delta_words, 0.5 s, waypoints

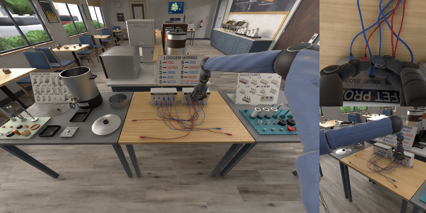R 346 623 838, 0 99 11, -100 0 -1, 1, tips 0 -14 159, 15 6 161, -15 12 161. Base. Camera 711, 0 64 77, 100 0 0

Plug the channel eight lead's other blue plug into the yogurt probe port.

R away 11 tipaway 0 close 1t500518488i500485490m500484491 B500501500
